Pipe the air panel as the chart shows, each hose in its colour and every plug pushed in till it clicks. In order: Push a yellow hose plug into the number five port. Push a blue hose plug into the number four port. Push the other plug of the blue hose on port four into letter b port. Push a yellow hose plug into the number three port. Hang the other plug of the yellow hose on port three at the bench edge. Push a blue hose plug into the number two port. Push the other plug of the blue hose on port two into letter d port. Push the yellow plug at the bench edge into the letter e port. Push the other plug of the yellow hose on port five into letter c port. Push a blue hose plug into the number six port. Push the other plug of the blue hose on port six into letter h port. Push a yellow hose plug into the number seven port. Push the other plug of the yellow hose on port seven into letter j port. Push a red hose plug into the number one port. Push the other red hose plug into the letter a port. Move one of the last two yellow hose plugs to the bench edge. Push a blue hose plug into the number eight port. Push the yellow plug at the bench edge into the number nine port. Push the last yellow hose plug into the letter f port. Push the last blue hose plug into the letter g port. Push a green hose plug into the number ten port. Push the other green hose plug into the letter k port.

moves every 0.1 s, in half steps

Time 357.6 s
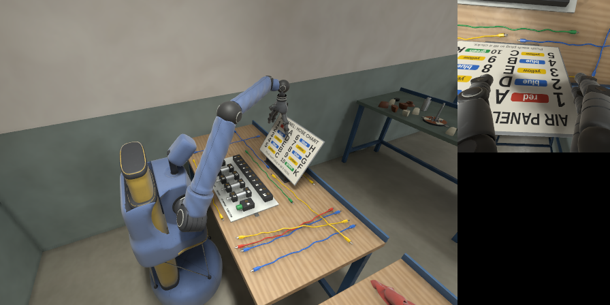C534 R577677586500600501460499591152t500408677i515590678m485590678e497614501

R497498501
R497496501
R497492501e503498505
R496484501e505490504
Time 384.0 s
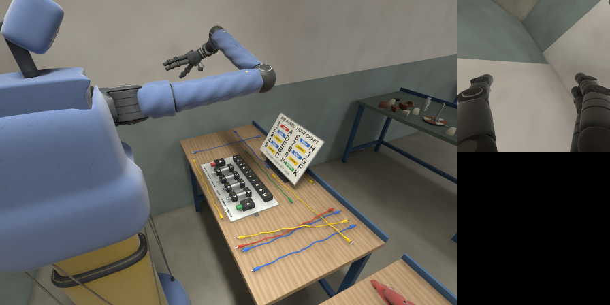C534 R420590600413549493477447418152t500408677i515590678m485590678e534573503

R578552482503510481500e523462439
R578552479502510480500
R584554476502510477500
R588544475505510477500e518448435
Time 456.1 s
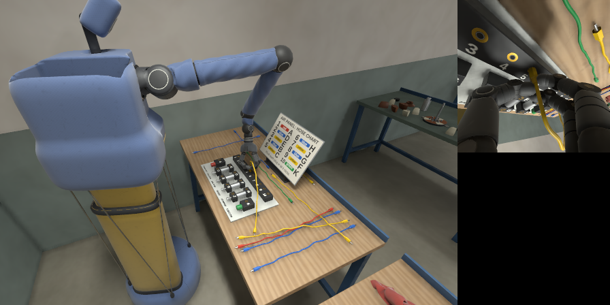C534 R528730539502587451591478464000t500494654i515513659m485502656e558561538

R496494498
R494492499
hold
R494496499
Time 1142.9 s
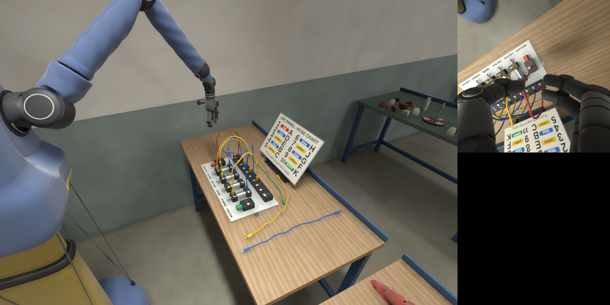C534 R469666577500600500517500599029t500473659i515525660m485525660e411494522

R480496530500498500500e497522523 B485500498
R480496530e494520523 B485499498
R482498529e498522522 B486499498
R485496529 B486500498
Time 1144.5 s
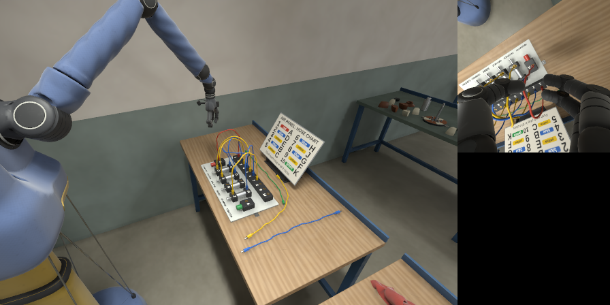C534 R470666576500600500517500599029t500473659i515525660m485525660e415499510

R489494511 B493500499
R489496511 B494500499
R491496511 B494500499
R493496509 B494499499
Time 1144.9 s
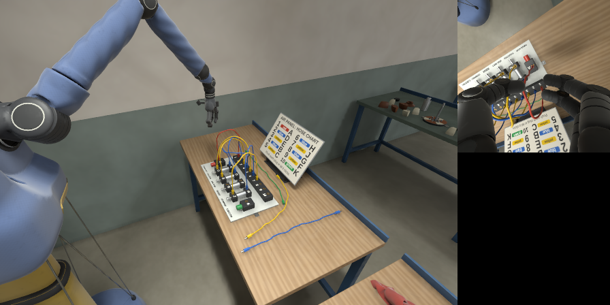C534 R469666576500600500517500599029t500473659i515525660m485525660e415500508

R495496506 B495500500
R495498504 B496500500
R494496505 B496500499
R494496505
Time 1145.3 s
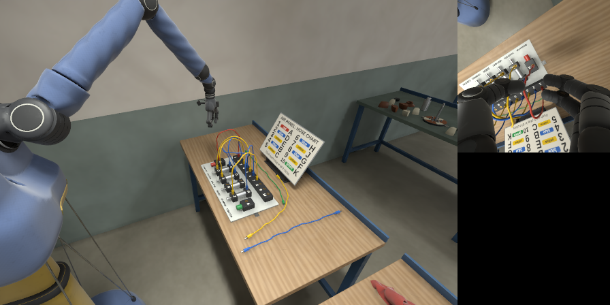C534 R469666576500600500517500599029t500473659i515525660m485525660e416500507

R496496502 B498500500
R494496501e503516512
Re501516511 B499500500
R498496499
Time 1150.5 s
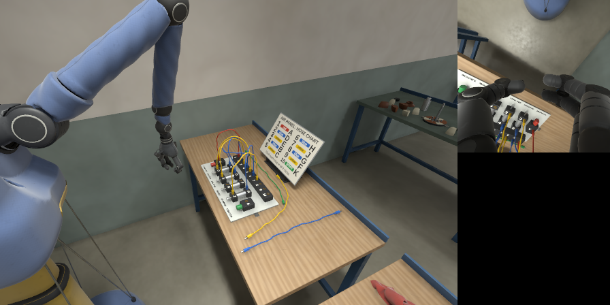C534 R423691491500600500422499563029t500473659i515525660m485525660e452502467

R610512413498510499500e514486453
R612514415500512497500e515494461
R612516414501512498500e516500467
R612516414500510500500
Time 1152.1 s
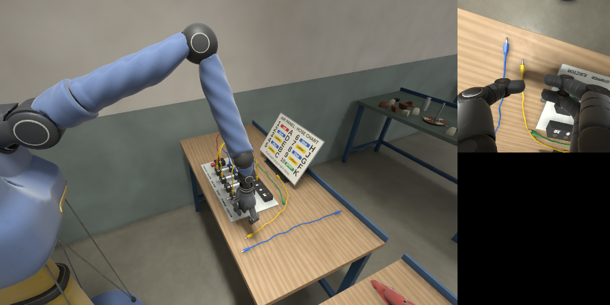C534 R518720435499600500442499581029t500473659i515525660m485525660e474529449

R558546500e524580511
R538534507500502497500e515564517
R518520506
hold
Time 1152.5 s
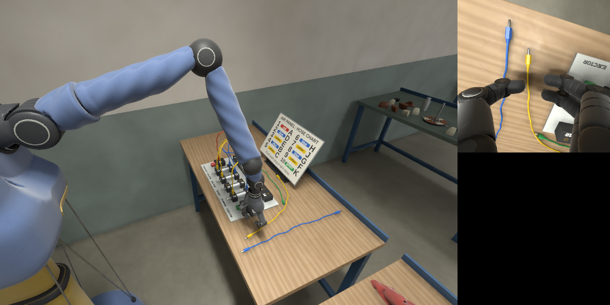C534 R525727436499600500442500582029t500473659i515525660m485525660e477539451

hold
R498496499501500498500
R498498499
hold
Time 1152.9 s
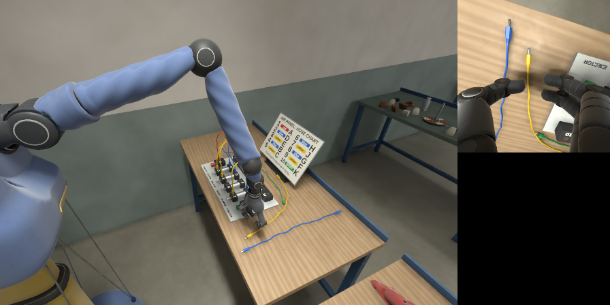C534 R525727435500600500443500582029t500473659i515525660m485525660e477540451

hold
hold
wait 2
R493510489
R489526481
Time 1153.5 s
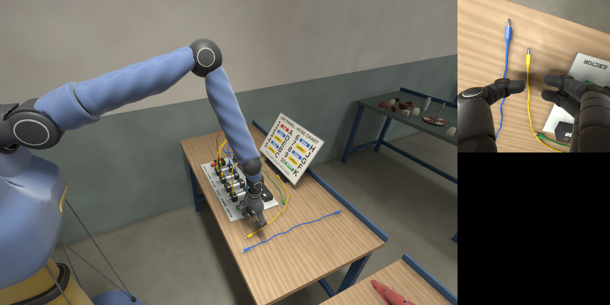C534 R525728435500600500443500582029t500473659i515525660m485525660e477540451

R487542475500502500500
R488552473
R488560476500504500500
R492560484
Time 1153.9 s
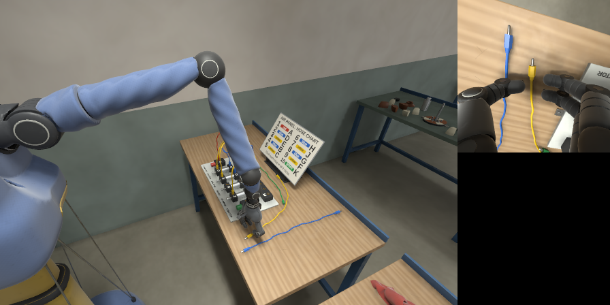C534 R523737430500600500443500582029t500473659i515525660m485525660e479551451

R495548494
R497532498
R497516500500500497500
R497508500
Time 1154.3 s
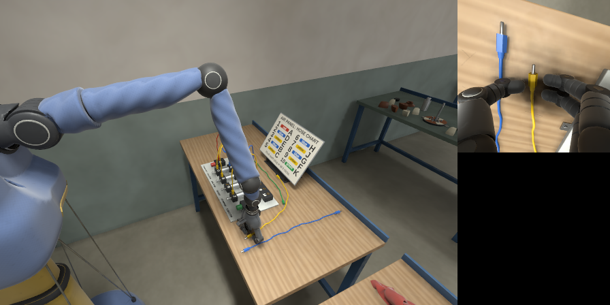C534 R522747429500600500444500583029t500473659i515525660m485525660e481558451

R498502499
hold
hold
Rt500505500i500496501m500496501
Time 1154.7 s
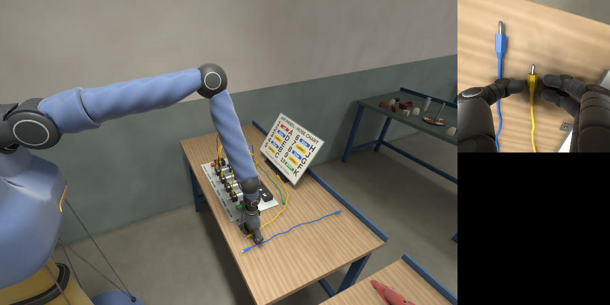C534 R522747429500600500444500583029t500474659i515525659m485525659e481559451

hold
Ri500496500m500496500
Rt500503500i500495500m500495500
hold
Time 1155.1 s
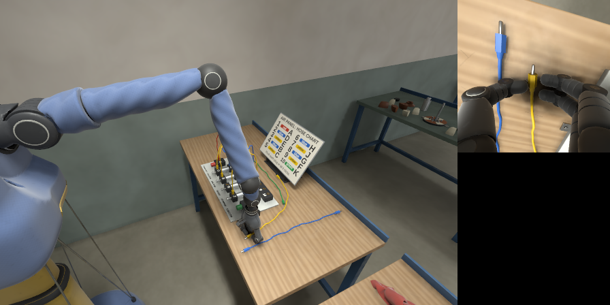C534 R522747429500600500444500583018t500479658i515519659m485519659e481559451

Rt500503500i500496500m500496500
Ri500496501m500496501
Rt500503501i500496501m500496501
Rt500503501i500496501m500496501
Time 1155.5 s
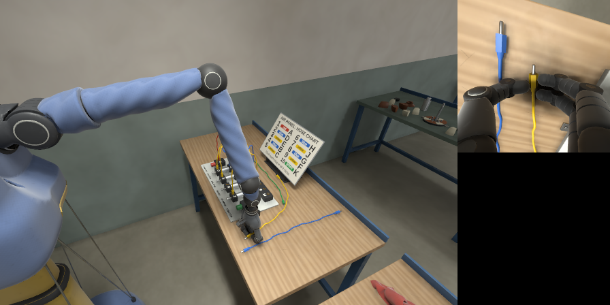C534 R522747429500600500444500583011t500482659i515516660m485515660e481559451

Rt500499500i500501500m500495500
Ri500501500m500495500
Rm500495500
Rm500495500
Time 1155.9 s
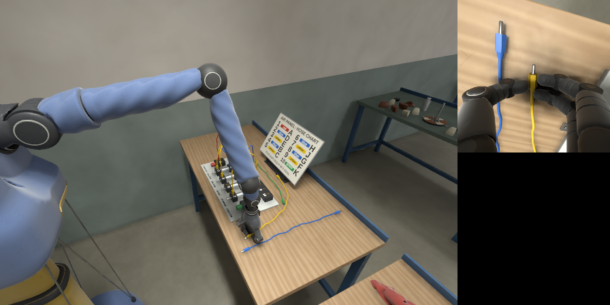C534 R522747429500600500444500583010t500480658i515515660m485511660e481559451

Rm500495500
Rt500502500i500499500m500499500
Rt500505499i500498500m500499499
Rm500499499
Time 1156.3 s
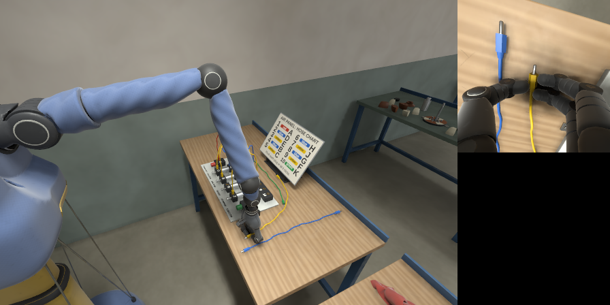C534 R522747429501600500444500583009t500481659i515515660m485509660e481559451

Ri500498499m500498499
hold
hold
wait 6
R497498500
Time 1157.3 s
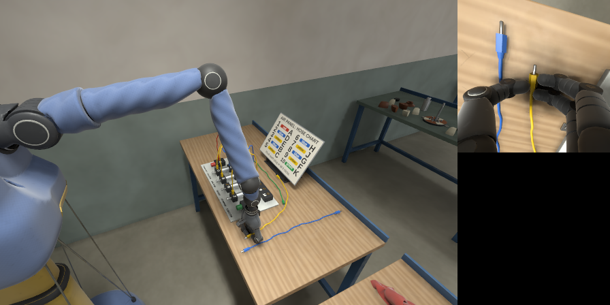C534 R522747429501600500444500583008t500482659i515515659m485510660e481559451

R497494500
R497488500
R498480499i500497499
R498478499m500497499
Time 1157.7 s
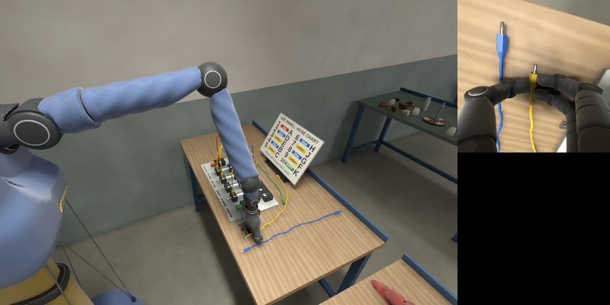C534 R522746429500600500444500583007t500483659i515515659m485510660e481557451

Rt500503499m500497499
Ri500497499m500496498
Rt500504498
Rt500505498i500496499m500495498
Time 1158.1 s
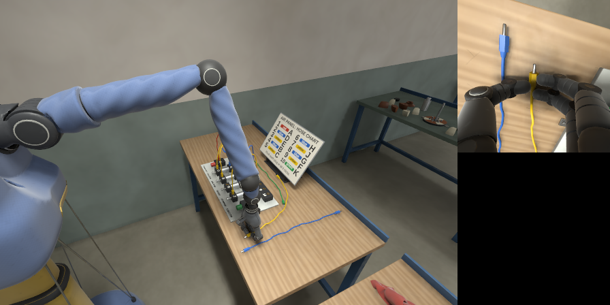C534 R522744429501600500444500583005t500484658i515514659m485509660e480556451

hold
Rt500506497m500494497
R497496500i500495498
Rt500507496i500494497m500493496
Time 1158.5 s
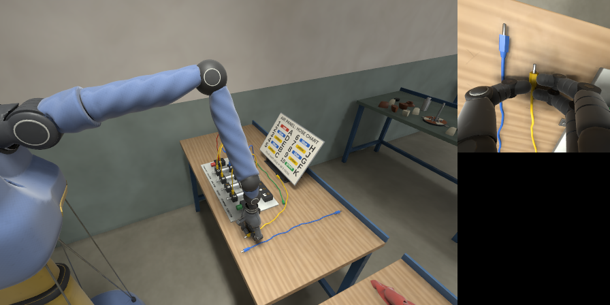C534 R522744429500600500444500583005t500484658i515514660m485509661e480556451

hold
hold
R497484500t500508496i500493497m500492496
R497466500500496500500
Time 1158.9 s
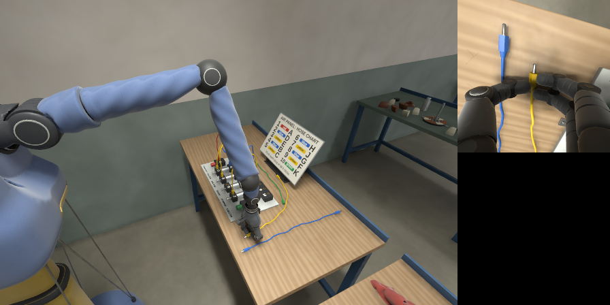C534 R522743429500600500444500583005t500484658i515513660m485509661e480555451

R498448499500484500500t500509495i500492496m500491495
R498436499500470500500
R499426502499458502500
R500420503499448502500
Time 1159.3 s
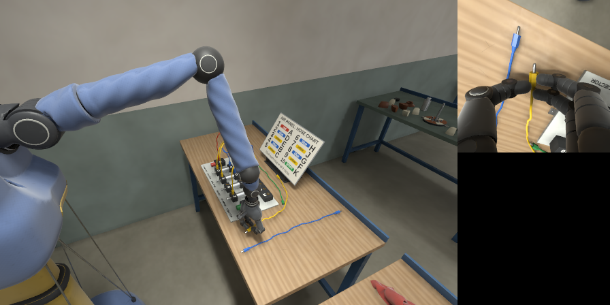C534 R522731430501600500430501571004t500484659i515513660m485509661e478544452

R502418504499440502500
R502420504502436501500
R504420505502436501500
R502422504499438502500
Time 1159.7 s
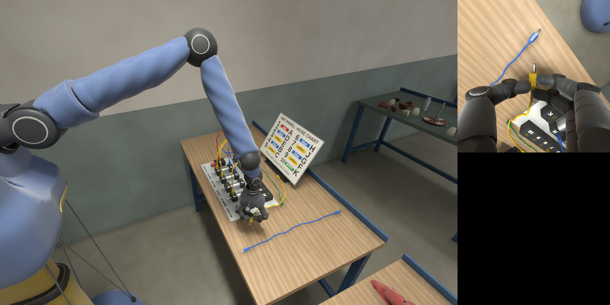C534 R523715431501600500406501533004t500484659i515513660m485509661e472531455

R504418505499440502500
R504418508499444502500
R502424507500454500500
R502436507502466501500
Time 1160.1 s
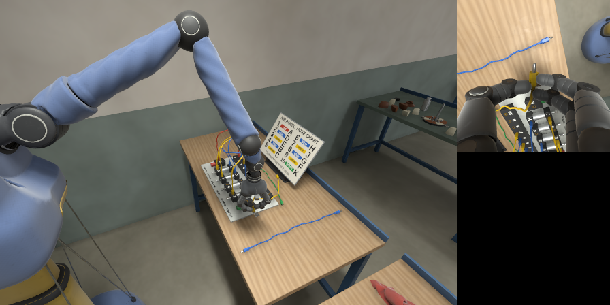C534 R524699432501600500400501494004t500484659i515513660m485509661e465519461

R503448502500482503500
R502462501
R500478500
R498492499500500500500
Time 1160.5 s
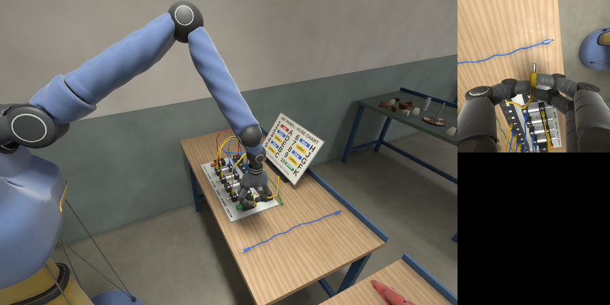C534 R524691433500600500401500486004t500484659i515513660m485509661e462514462

hold
hold
hold
B501498499
B502495498
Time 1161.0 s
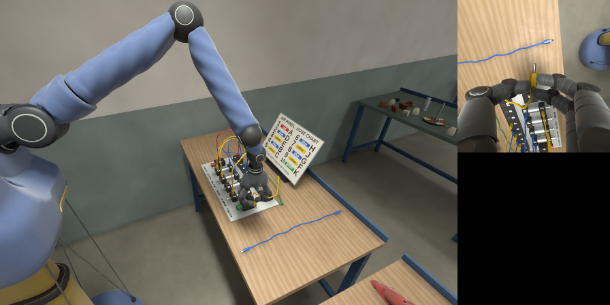C534 R525691433500600500401500486004t500484659i515513660m485509661e462514462

B502492497
B503489496
B505485494
B507482493
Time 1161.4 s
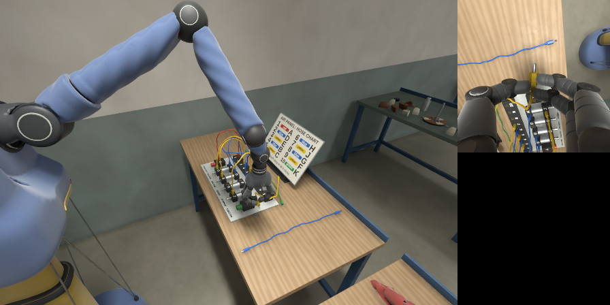C534 R529691433500600500401500487004t500484659i515513660m485509661e467515462

B507479492
B508476491
B509473489
B510470488
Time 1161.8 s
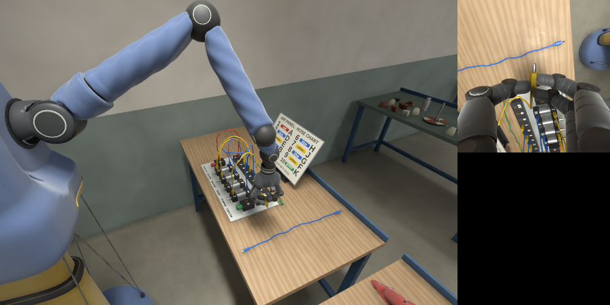C534 R539691433500600500401500490004t500484659i515513660m485509661e478515464

B511468488
B511466487
B512464486
B513462485
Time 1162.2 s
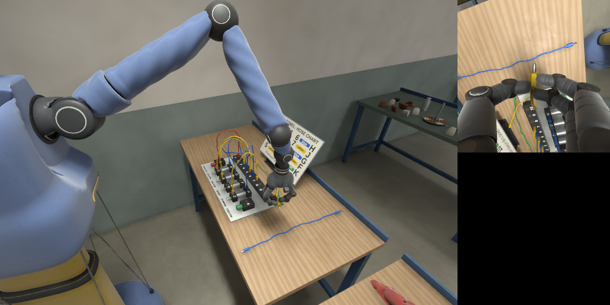C534 R553691432500600500400500493004t500484659i515513660m485509661e493515466

B513461485
B513460484
B513459484
B514458484
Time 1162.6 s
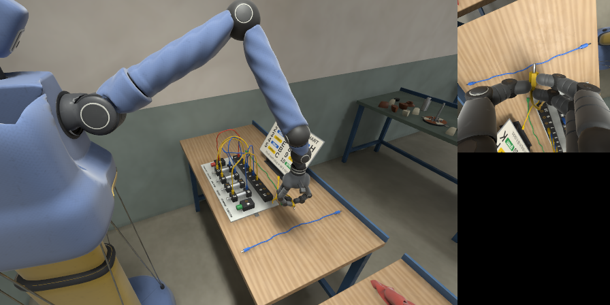C534 R567691431500600499400500497004t500484659i515513660m485509661e511514467

B514458484
B514459484
B513459484
B513460485
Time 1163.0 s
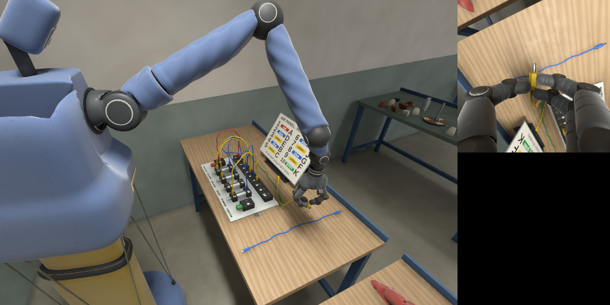C534 R586691429500600499400500503004t500484659i515513660m485509661e530514467

B513461485
B512462485
B512464486
B512466487
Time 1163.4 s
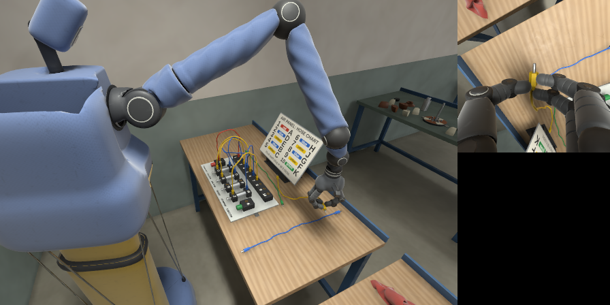C534 R602691426500600500400500507004t500484659i515513660m485509661e547514467

B511468487
B510470488
B509473490
B508476491
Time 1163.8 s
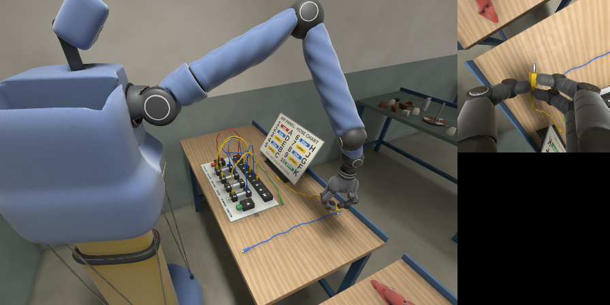C534 R614691424500600500401500510004t500484659i515513660m485509661e560514466

B507478492
B506481493
B505485494
B504488495
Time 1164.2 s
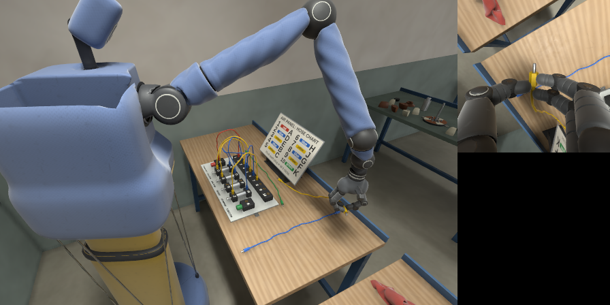C534 R622691422500600499401500512004t500484659i515513660m485509661e569514466

B503492496
B502495498
hold
hold
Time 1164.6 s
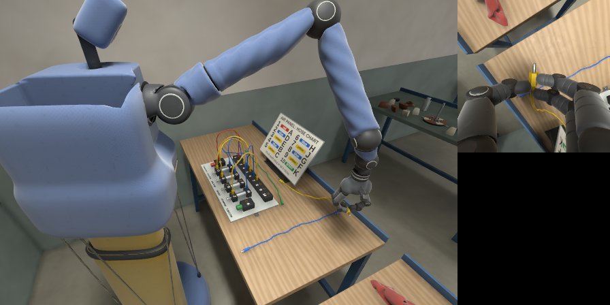C534 R624691421500600500401500513004t500484659i515513660m485509661e572514465

hold
hold
R498480499500498500500
R498460499500494500500
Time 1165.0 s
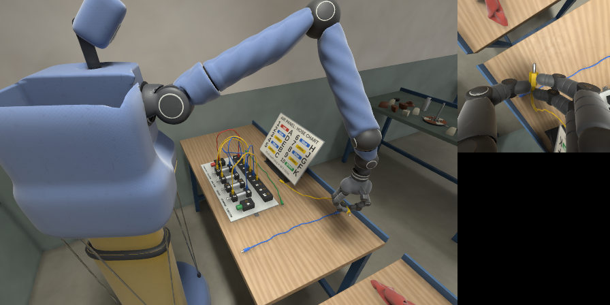C534 R624690421500600499401500513004t500484659i515513660m485509661e571514466

R498434499500488500500
R496418498500480500500
R497398497500468500500
R495388496502460501500e466456530
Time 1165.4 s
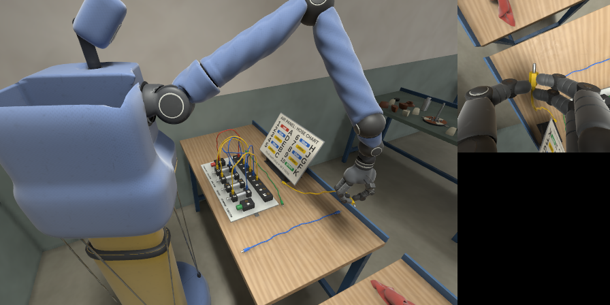C534 R624674421501600499400501498004t500484659i515513660m485509661e564503470

R495384496501452503500
R495388496501450503500
R495390496501446503500
R491390494502444501500
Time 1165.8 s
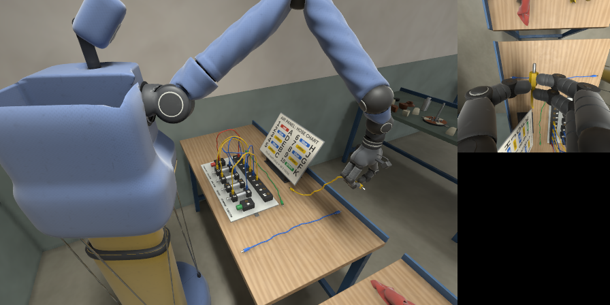C534 R623651420500600499407500463004t500484659i515513660m485509661e555492478

R490390494502442501500
R488392493501442503500e470476527
R485394494501442503500e472480525
R481394492501442503500e472478521
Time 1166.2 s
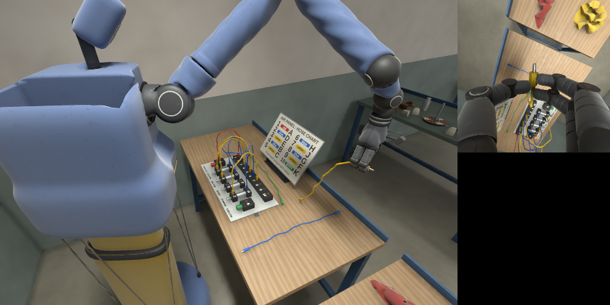C534 R621629419500600499430500428004t500484659i515513660m485509661e546485485

R477396488501442503500
R467398485501442503500
R453406479502442501500e475484518
R440414473502444501500e496514542
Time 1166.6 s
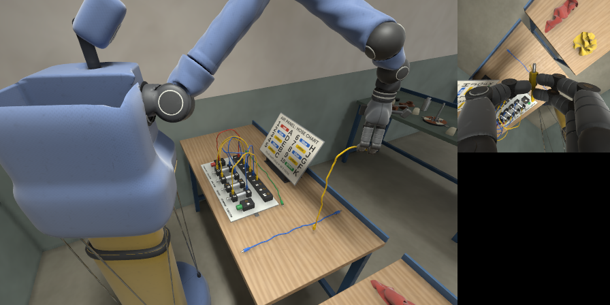C534 R616611418500600500461500408004t500484659i515513660m485509661e537478491

R424434465501446503500e522548558
R409456459501450503500e524548547
R400480455501452503500
R395494451501456503500
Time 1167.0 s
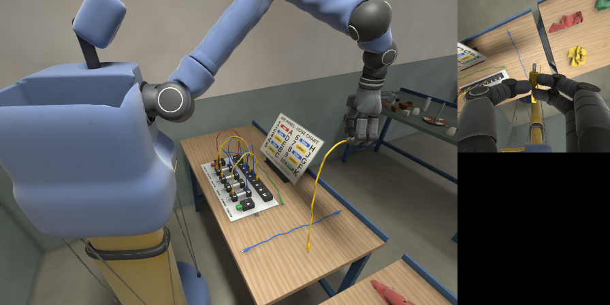C534 R600598411501600500498500400004t500484659i515513660m485509661e538485502

R400502453501466503500
R415506459501476503500e520518499
R437506470500486504500
R456506480498494504500
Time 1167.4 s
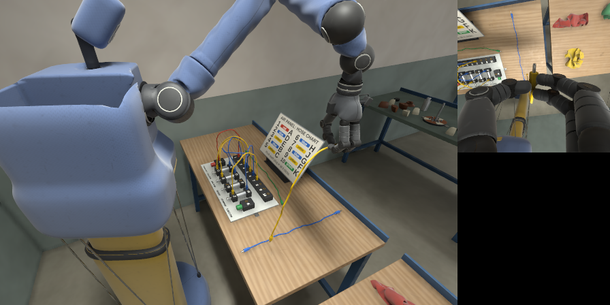C534 R580599402501600500522500402004t500484659i515513660m485509661e539487503

R477504488
R490500494
hold
hold
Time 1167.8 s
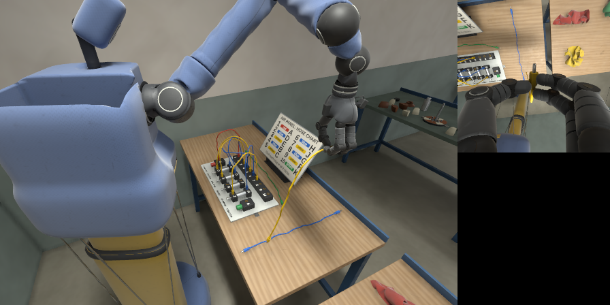C534 R578600401500600500523500403004t500484659i515513660m485509661e540488503

hold
hold
R496498494
hold
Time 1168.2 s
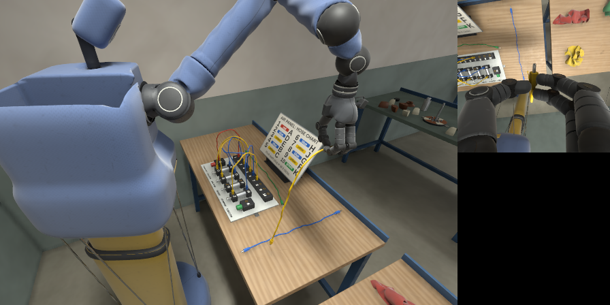C534 R578600401500600500522500403004t500484659i515513660m485509661e540488503

hold
R497498497
hold
hold
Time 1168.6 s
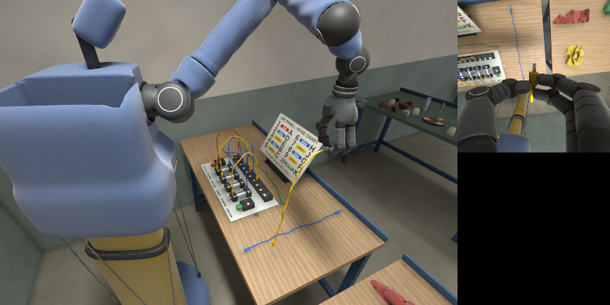C534 R578600401500600500522500403004t500484659i515513660m485509661e540488503

R499514497
R503534499500498500500
R512558503
R524574505500496500500
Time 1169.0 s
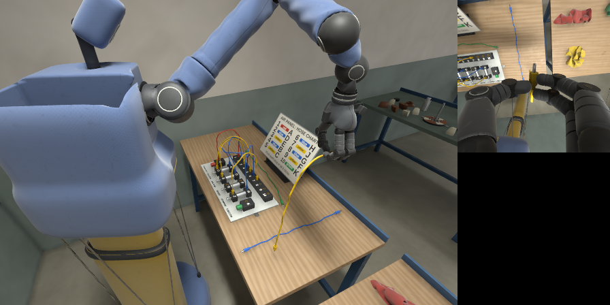C534 R579607401500600500523500403004t500484659i515513660m485509661e543491502

R539590511500496500500e547548491
R553596519501494498500e546552493
R564596524501492498500e544550492
R570592529501492498500e541548491
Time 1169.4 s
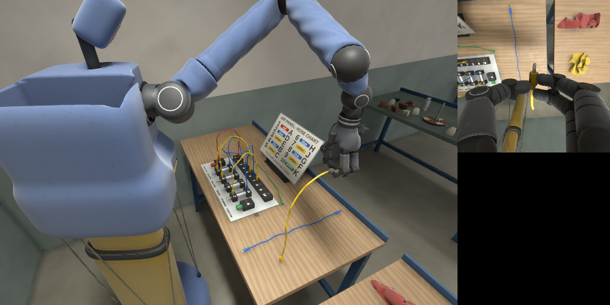C534 R588624405499600500527500404004t500484659i515513660m485509661e552500501

R576586531499492497500
R579584534499490497500
R582580533501490498500
R583580534501492498500
